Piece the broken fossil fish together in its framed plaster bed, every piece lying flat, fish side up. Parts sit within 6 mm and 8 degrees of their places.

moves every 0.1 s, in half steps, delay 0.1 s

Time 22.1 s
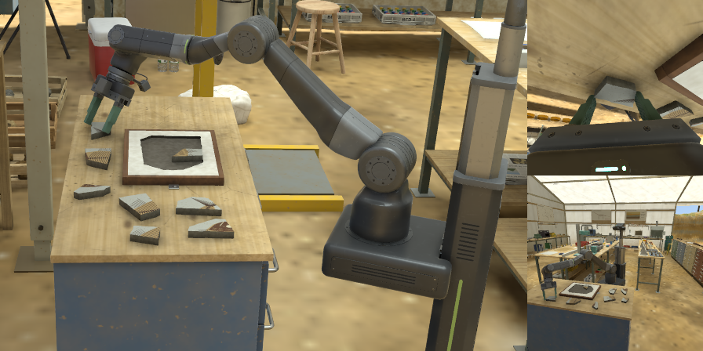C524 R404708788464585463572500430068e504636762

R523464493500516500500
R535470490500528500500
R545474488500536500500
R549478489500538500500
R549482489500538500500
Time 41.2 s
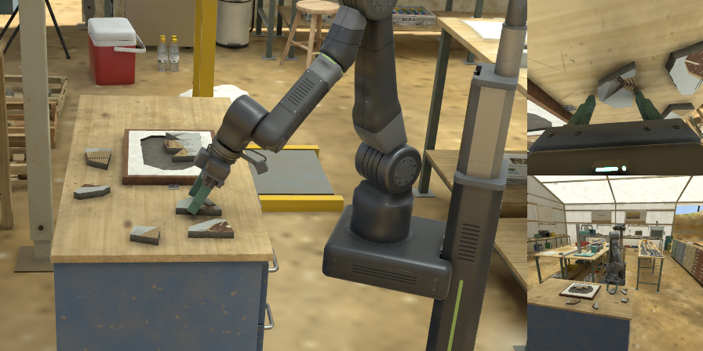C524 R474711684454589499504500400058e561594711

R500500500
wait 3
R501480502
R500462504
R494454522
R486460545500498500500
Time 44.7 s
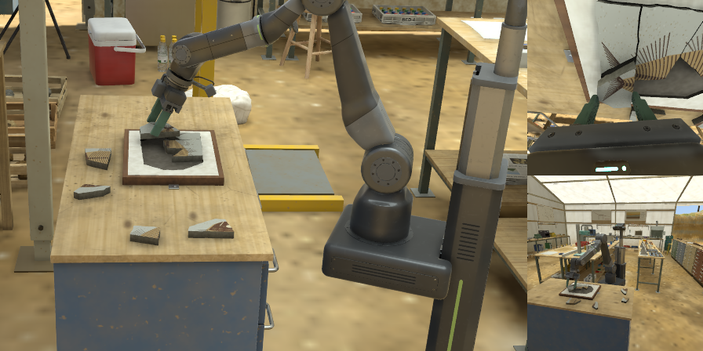C524 R442701769457590500525511404058e541600738

R502500499500502500500
R502506499
R503508497
R501508493498500501500
R503508497491500504500
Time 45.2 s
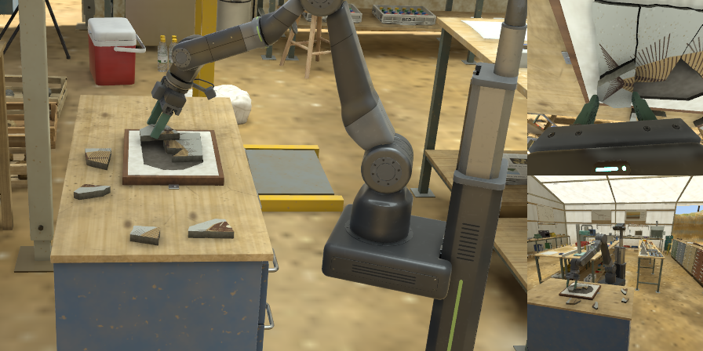C524 R442703769457590499524511403058e540601738

R505512502484500504500
R506514504484500502500
R503516503488502503510
R503510501494502502506
hold
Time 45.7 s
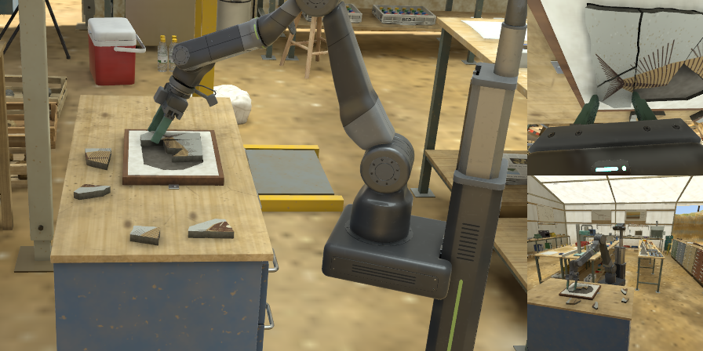C524 R443707769455588490523500403068e538602741

hold
hold
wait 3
R502480499
R503462497500498500511
R510460477500492500500
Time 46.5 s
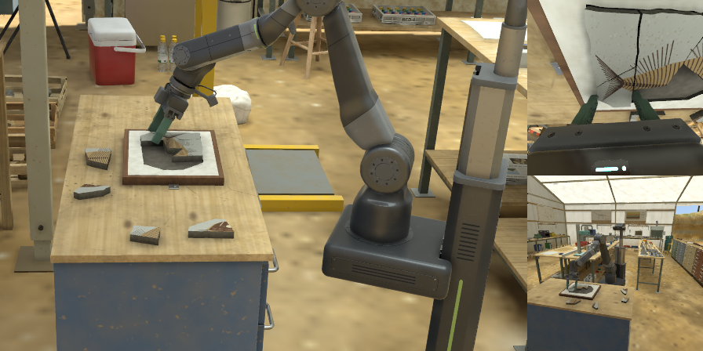C524 R443704769454588490523501403064e540601741

R519470451500486500522
R529478423500478500500
R536482401500470500533
R541486393500466500500
R542490390499466498540
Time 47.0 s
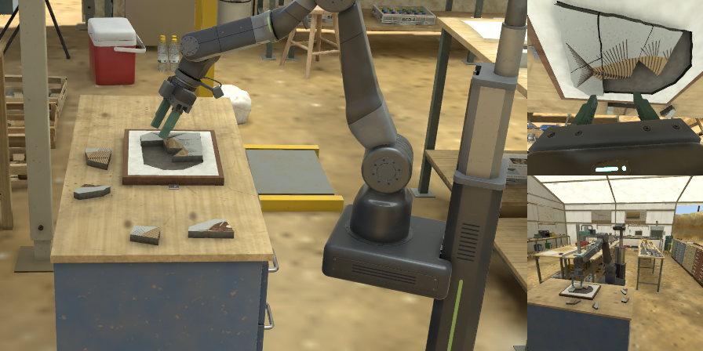C524 R449698751457589481542501409064e550596734

R541492393499466498540
R541494393500466500537
R543496392500466500500
R541496393498466501500
R542498395497468499500
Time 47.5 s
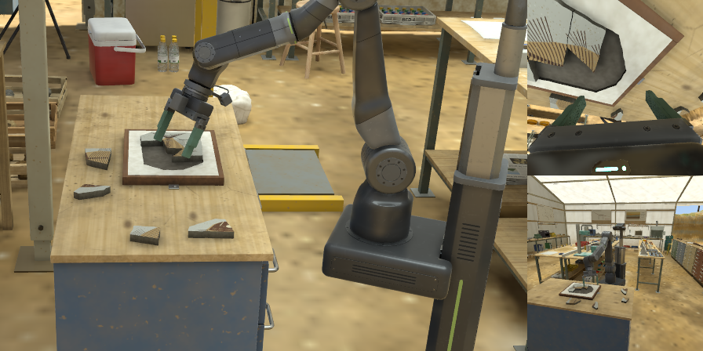C524 R460696721466589469568501427107e559593727

R542500395499468498500
R541504393500466500500
R542506395498466501500
R542508395497466499500
R542508397499466498500
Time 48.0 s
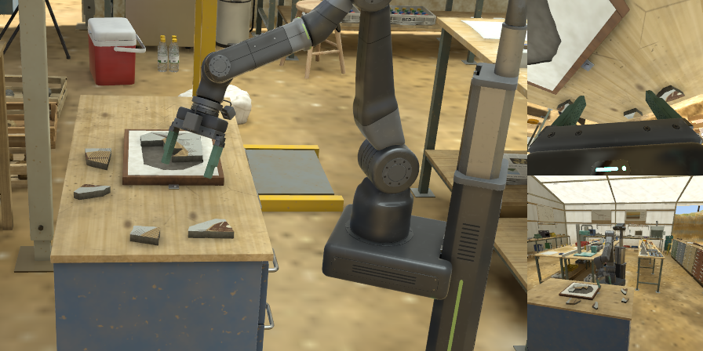C524 R471697692477589460587501451107e562593721

R542510395500466500500
R542514397500468500500
R541516399497468499500
R537516405497470499500
R530522425500476500500
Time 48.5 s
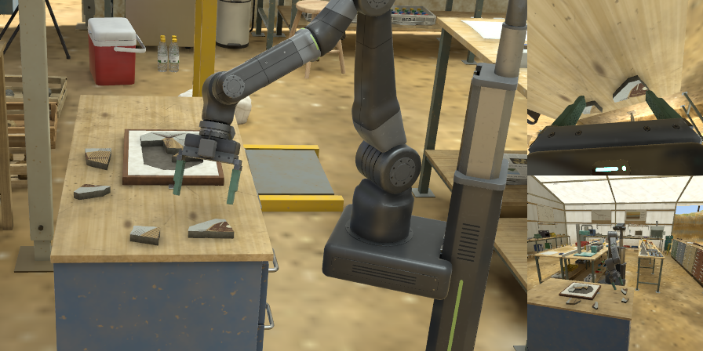C524 R482701663491589455598500481107e559595713

R522524448500482500500
R511516474
hold
R501498502498500501500
hold
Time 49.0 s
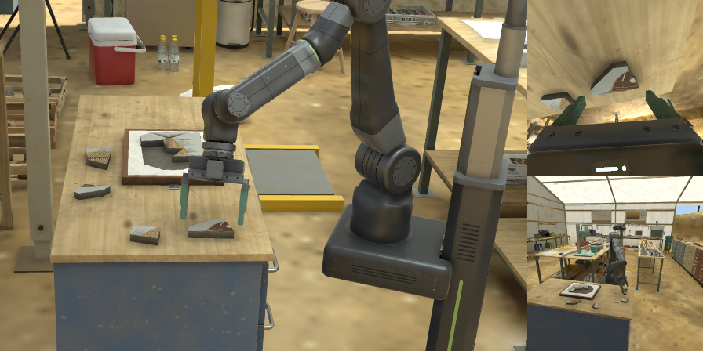C524 R486705653496589455600500491107e557596709

hold
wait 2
R501498504
R500498506
hold
hold
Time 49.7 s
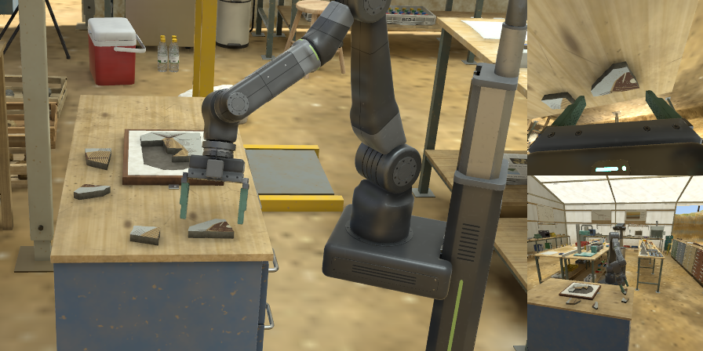C524 R486705654496589454600500491107e557596709

hold
R502508499
R502516499
R503520501500498500500
R503518501
R503512501
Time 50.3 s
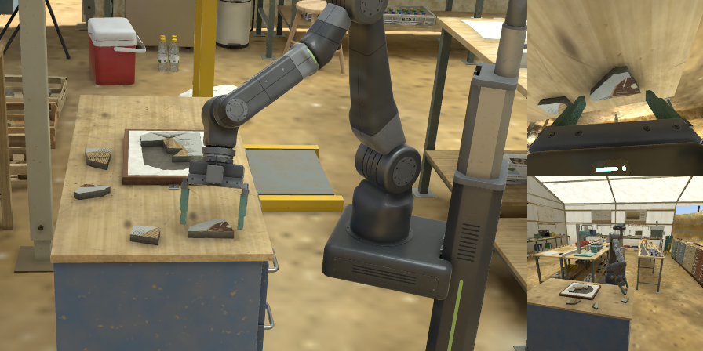C524 R486709653496589454600500492107e555597707

R503508501500500500474
R501504502
hold
R501500502
hold
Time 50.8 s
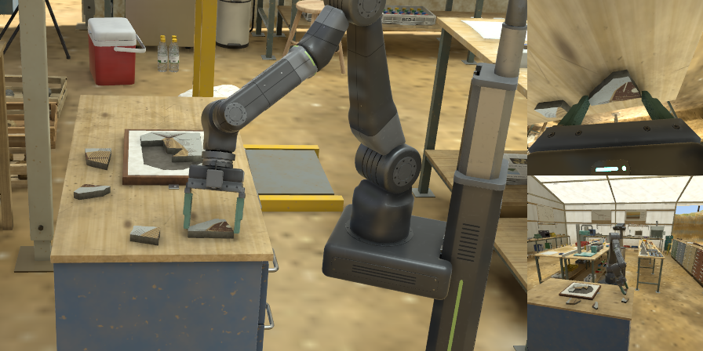C524 R486711653496589454600500492093e554597707

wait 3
R501480502
R501462502500502500500
R499462509500508500500
R496472517500516500500
R491480525500526500500
R489482532498534501500
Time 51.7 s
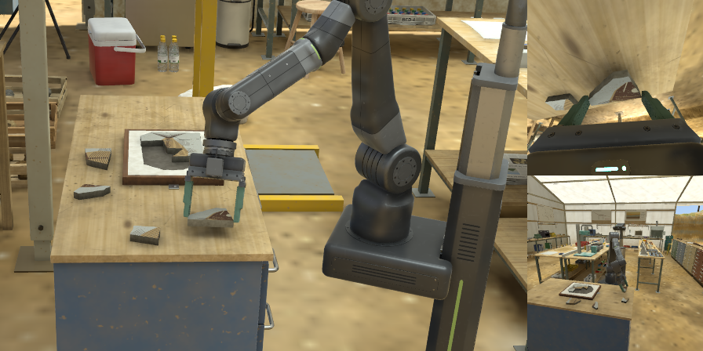C524 R485704656493589455599500483093e559595711

R489484537500536500500
R489486537500538500500
R486488536500538500500
R487488538501536502500
R487488538501536502500
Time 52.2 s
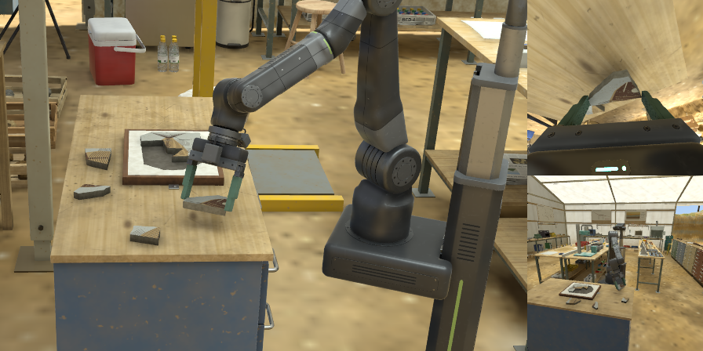C524 R482700665478589460587500450093e566593716

R490490539500538500500
R490490539500538500500
R489490537500538500500
R489490537500538500500
R488492539500536500500
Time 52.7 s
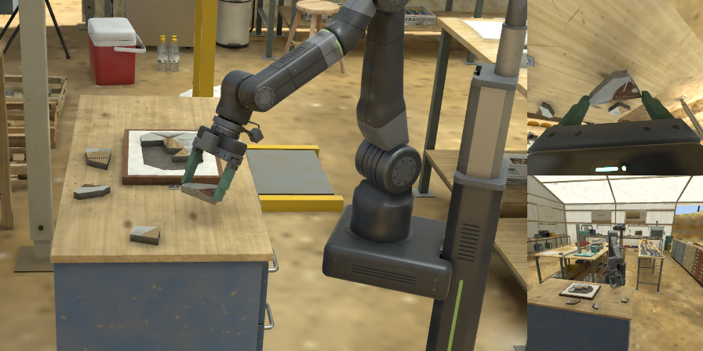C524 R478698675465589470564500423093e570592718

R490492539500536500500
R490494539500538500500
R490494539500538500500
R490494539500538500500
R490494539501538502500
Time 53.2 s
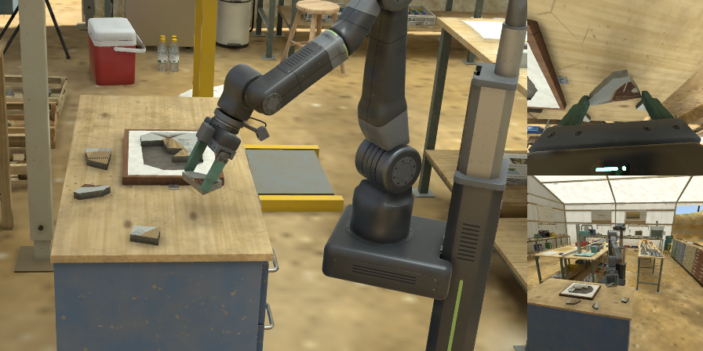C524 R475696685457589484533500406093e571591720

R490494539501538502500
R492496538500536500500
R492496538500536500500
R492496540500538500500
R492496540500538500500
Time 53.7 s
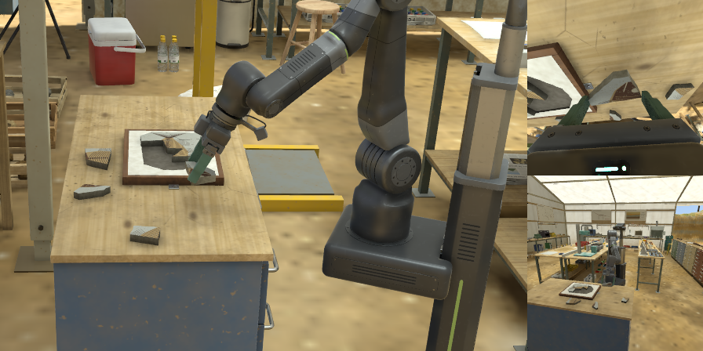C524 R472695696454589501499500400093e571591720

R492498540500538500500
R492498538500538500500
R493500537500536500500
R494500539500536500500
R494498539500538500500
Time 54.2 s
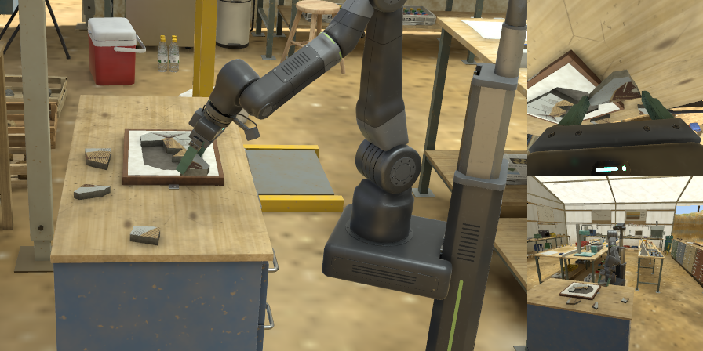C524 R470695706458589516464500407093e567592719

R493498537501538502500
R493502537501536502500
R494502539500536500500
R496500538500538500500
R495502536500538500500
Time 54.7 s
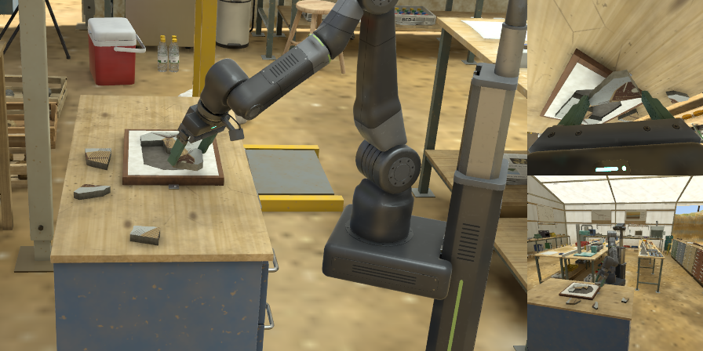C524 R468696717466589530433500425093e561593717

R495502536500536500500
R495502536500536500500
R496504538500538500500
R495504536500538500500
R495504536500536500500
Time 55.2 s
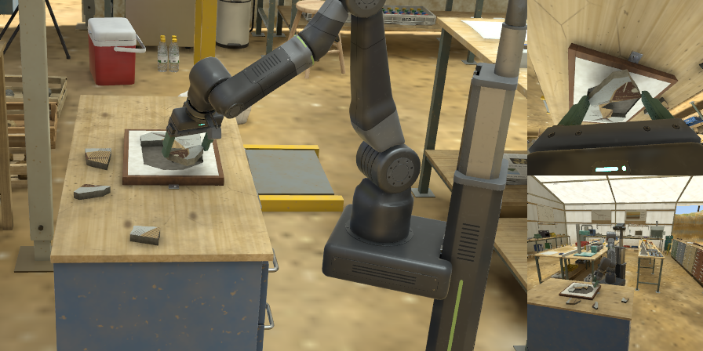C524 R466697727479589540411500454093e554596717

R497506536501536502500
R497506536501536502500
R498508531500534500500
R499512524500528500500
R499512518500518500500
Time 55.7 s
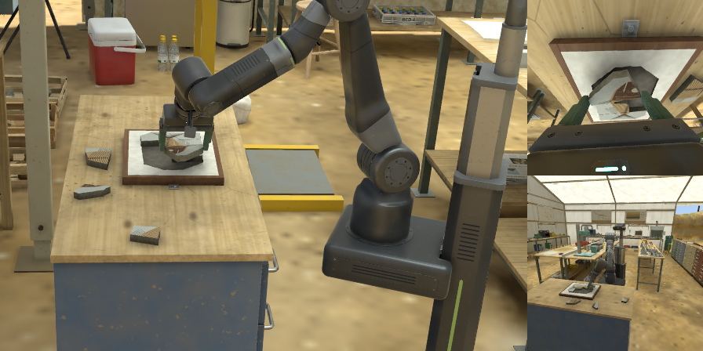C524 R465700736493589545401500485093e545599717

R502506510500508500500
R501500504
R503498501
R503498501500500500500
hold
R503502501
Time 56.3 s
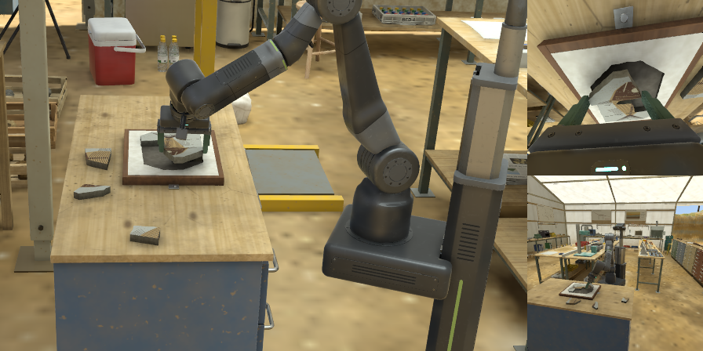C524 R465701737496589546400500491093e544599717

R503508501
R501514502
R500520504
R501522504
R504518500500500500510
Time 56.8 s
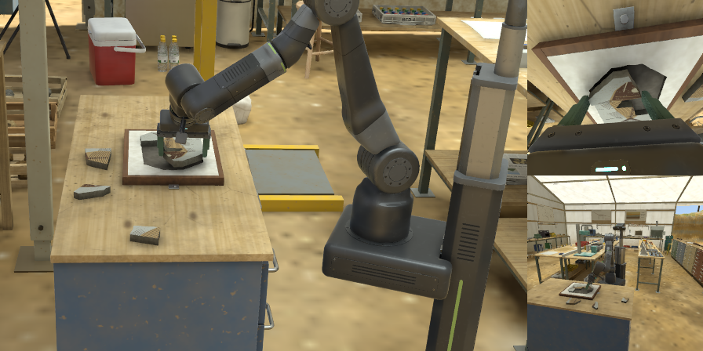C524 R464705738496589546400500491093e541600717

R504508500500500500506
hold
R503500501
hold
hold
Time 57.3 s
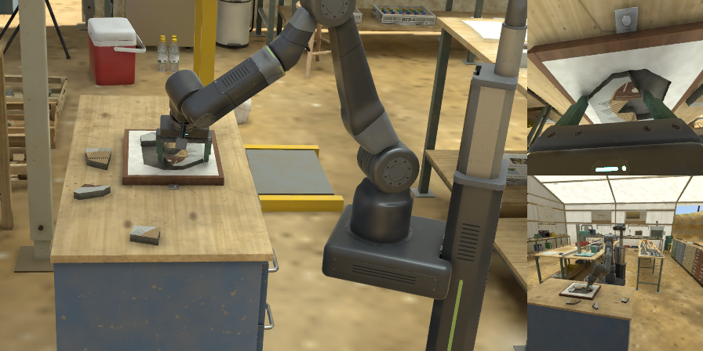C524 R465707738496589546400500491099e541601716

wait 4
R504498499
hold
hold
hold
R503478501
R502460499500498500490
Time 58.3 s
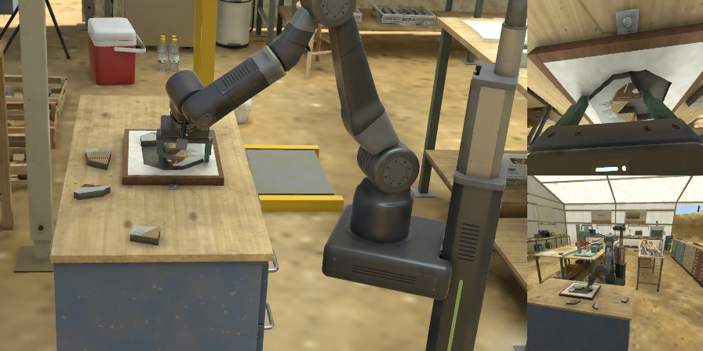C524 R465707738496589546400500491099e542600716

R500460485500492500500
R495470465500484500479
R490476444500476500500
R490482427500468500490
R489488420501464502500
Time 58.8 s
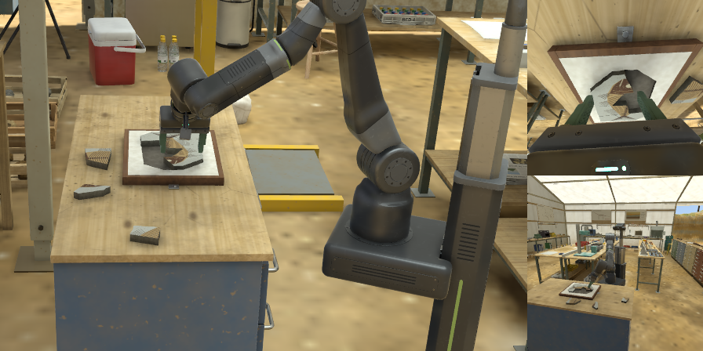C524 R463698728490589545403500477068e547598714

R489490420501464502490
R489492420500464500500
R487494419500464500500
R487496419500466500500
R489498420500466500500
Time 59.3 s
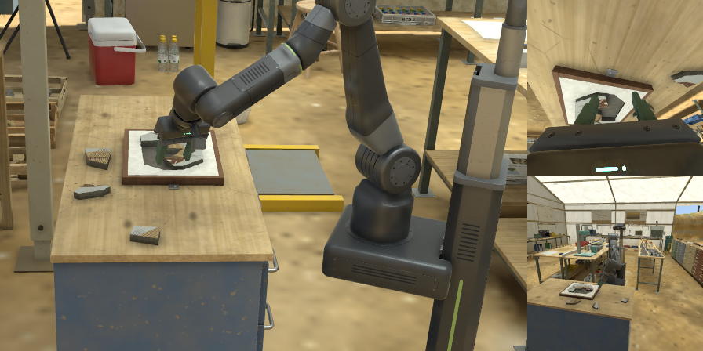C524 R460696706474588540416500446058e549599707

R489500420501464502500
R489500418501464502500
R489502418498464501500
R489504420498464501500
R489508420500464500500
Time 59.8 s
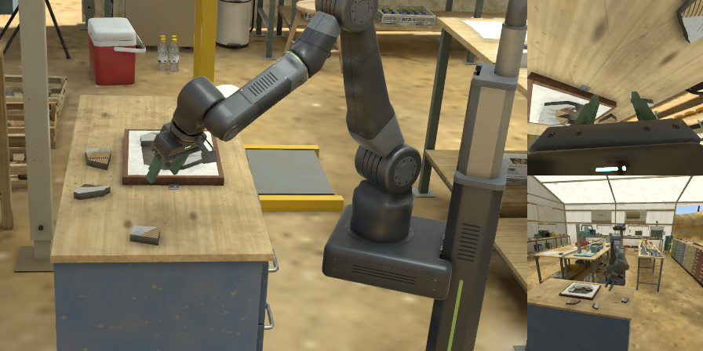C524 R456697683462588529439500421058e549600701

R489508418501464502500
R490510418499464503500
R491512419498464501500
R491514419500466500500
R491518424500468500500
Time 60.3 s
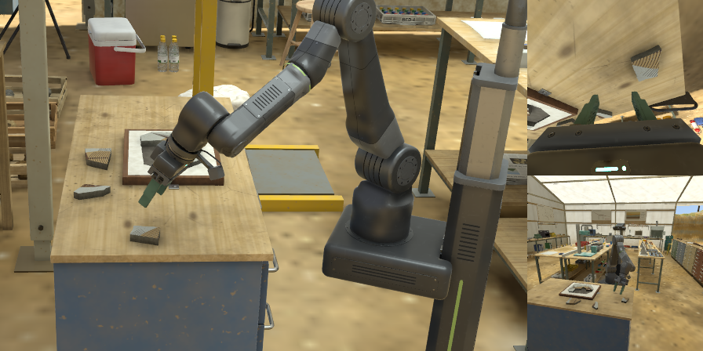C524 R453700660454587515469500405058e547604693

R492522438498474501500
R496524458498482501500
R499514481498490501500
R500504496
hold
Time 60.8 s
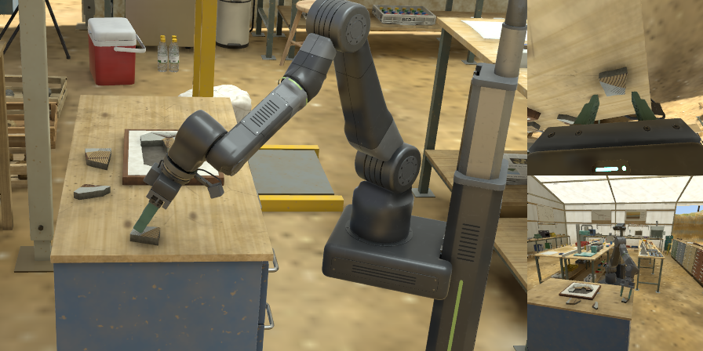C524 R451705648452587506487500401058e545607688

hold
R501506504501500502500
R501514504
R501518504
R501514502
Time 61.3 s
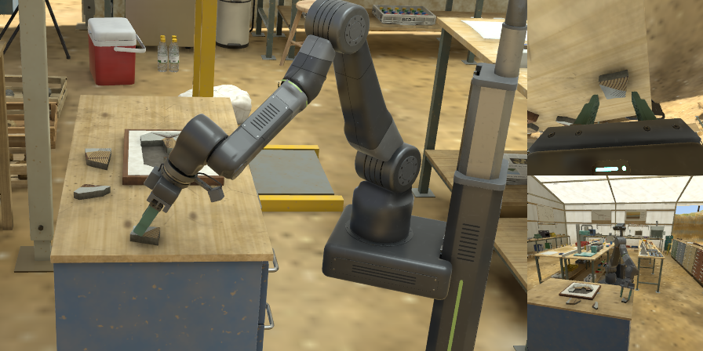C524 R451708648451587507487500401058e544607687

R501510502
R503508501500500500474
hold
R501502502
hold
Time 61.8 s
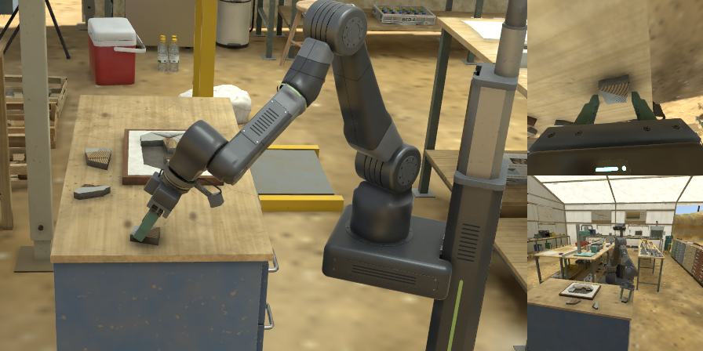C524 R451710648451587507487500401045e543608687

hold
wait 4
R503480501
R502462506
R501456523500498500500
R496462545500496500500
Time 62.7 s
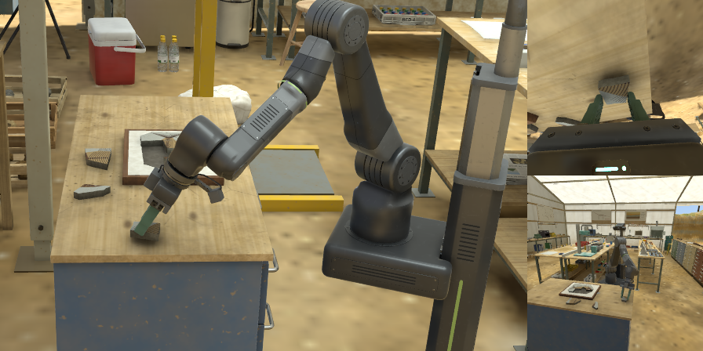C524 R451705649451587507487500401043e545606690

R494468571500496500500
R494474591500494500500
R495478599500494500500
R493480600501494502500
R493482600501494502500
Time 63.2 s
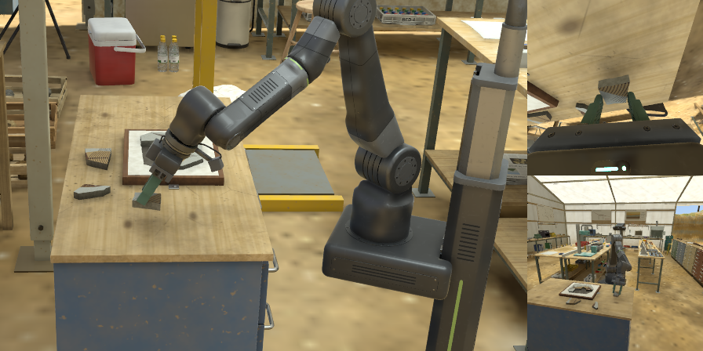C524 R449698671451587504492500400043e550599703

R493486600500494500500
R495488599500494500500
R493488600502494499500
R493492600502492499500
R493494600500492500500
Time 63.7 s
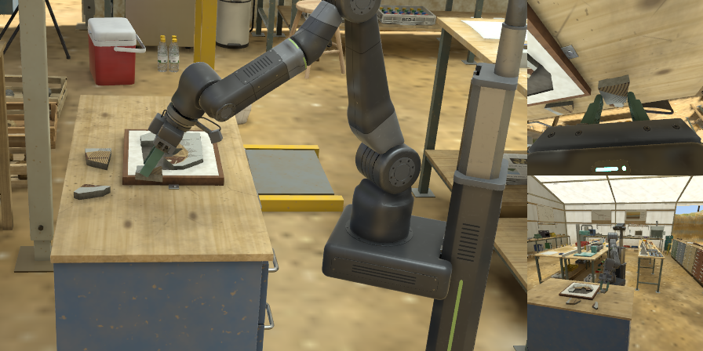C524 R447695698451587501499500400043e553596715

R495494599501494502500
R495496599501494502500
R495500599500494500500
R493502600500494500500
R493504600502494499500
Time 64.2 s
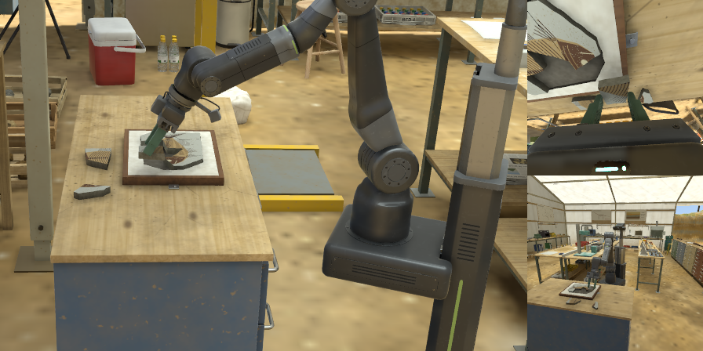C524 R445695725450587497505499400043e552595724

R494506597502494499500
R493508595500494500500
R494512593501494502500
R498518574503494501500
R499520550
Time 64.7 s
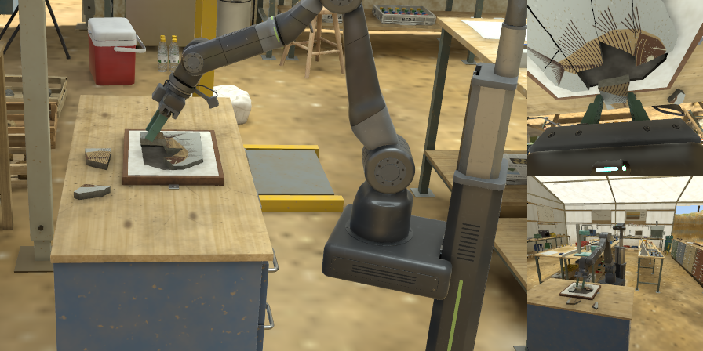C524 R443698751450587494511500401043e547597732

R499514524500498500500
hold
hold
hold
hold
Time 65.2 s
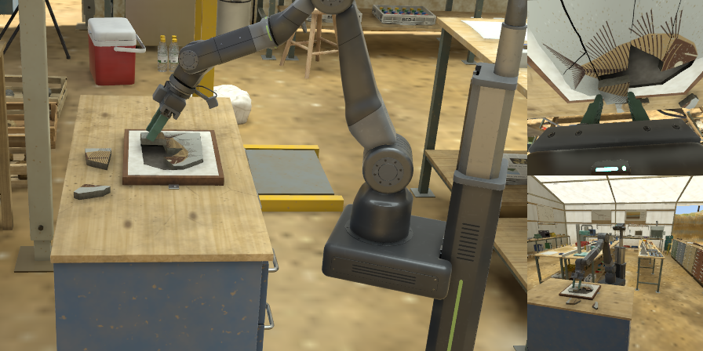C524 R442701755451587494513500401043e545598734

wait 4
R502502499
R504506500
R505514502
R505520502502500499500
R503518503513500501500
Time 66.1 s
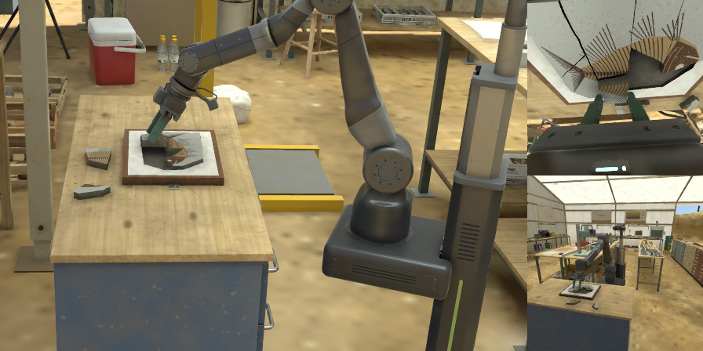C524 R443703756451587494513500401043e543599734

R502512499520500503510
R501504497516500502506
R502500499507500501500
hold
hold
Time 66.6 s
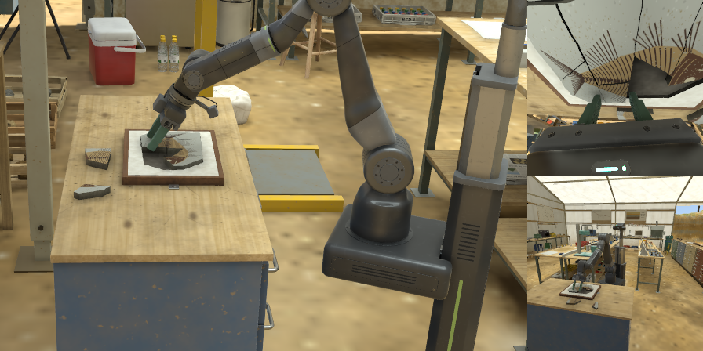C524 R443706756450586504513512402049e543599732

hold
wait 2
R502480499
R501462497500500500505
R495460483500492500500
R486468465498484501509
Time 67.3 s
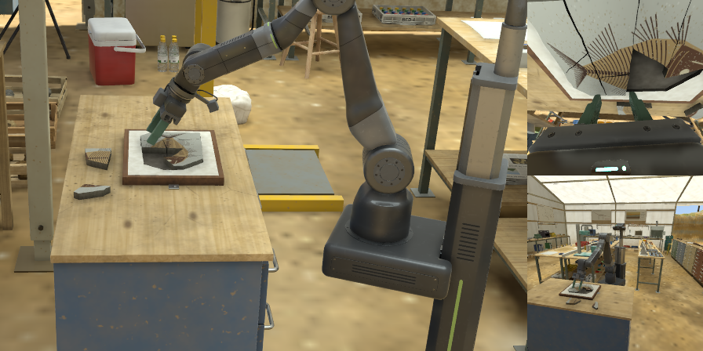C524 R442700754450586502515511402049e546598731

R475474443496476501500
R470482426496468500505
R466488417495464498500
R466492417495464498505
R467496418496464500500
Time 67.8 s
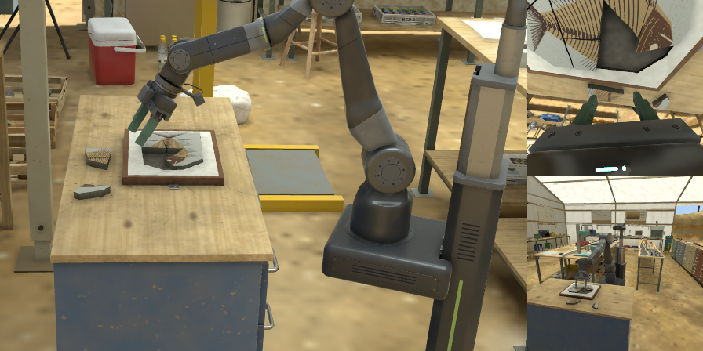C524 R433696735452587485543508410068e541600728

R470498420496464500500
R470504420495464498500
R468508420497464497500
R468510420497464497500
R470512420495464498500
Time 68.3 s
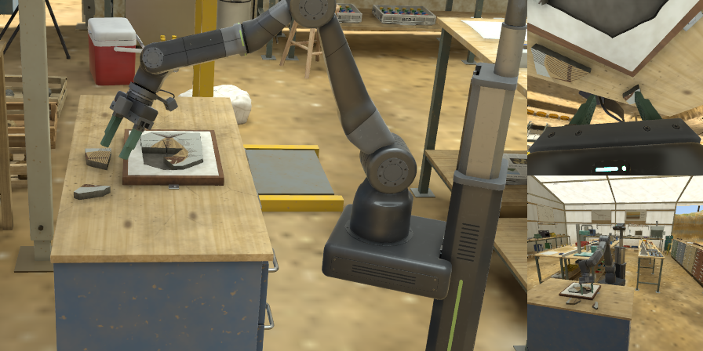C524 R424697713463587467571504430068e530606724

R473518422495466498500
R475522428497468497500
R479526444497474499500
R486528460497482499500
R494518481
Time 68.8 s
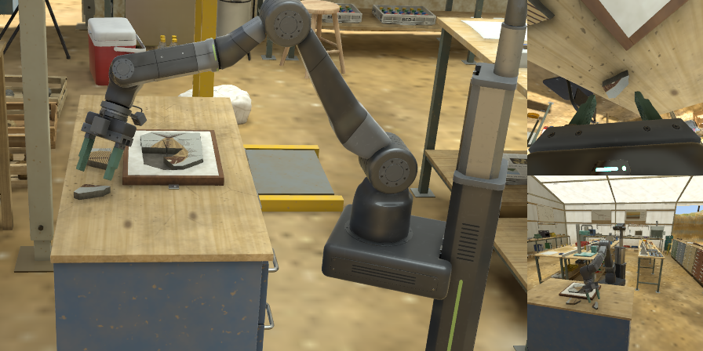C524 R417704695475587457587500451068e518615719

R500506496498498501500
hold
R503498503500500500500
hold
R501506502
R501512502
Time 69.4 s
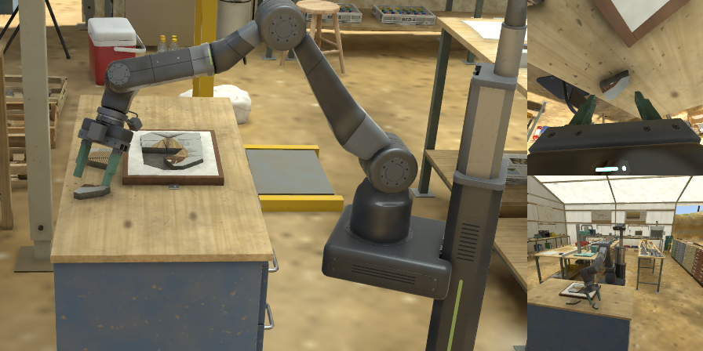C524 R417705694476586456588500452068e517616718

R501516504
R503514503
R503510501
R503506501500498500473
hold
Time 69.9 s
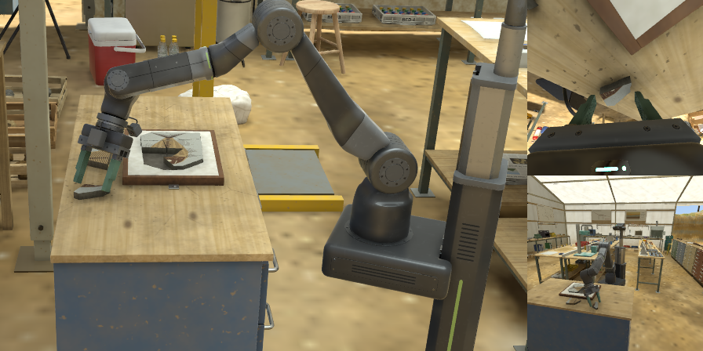C524 R417709695476586456588500452068e515617718

R503500501
hold
hold
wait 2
R503480501
R503460503500502500500
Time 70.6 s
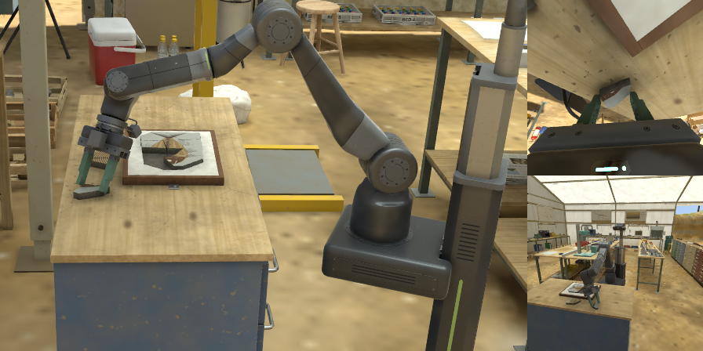C524 R417710695476587456588500452052e516617718

R511452511501508502500
R521456520500516500500
R532462532498526501500
R541470544500534500500
R547474546500538500500
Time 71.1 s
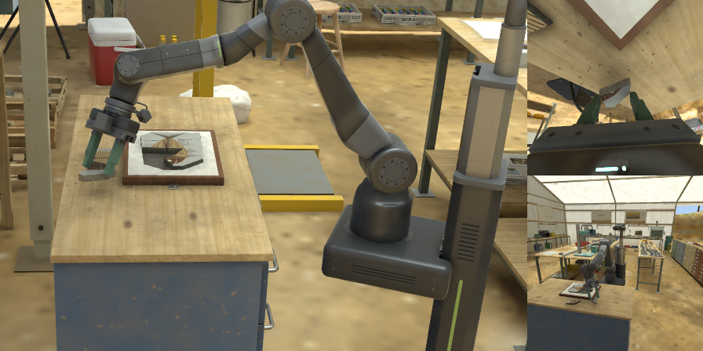C524 R422699700469586460580500439052e527608721

R547478546500538500500
R547484546500536500500
R545488547500536500500
R545492547500538500500
R547496546502538499500
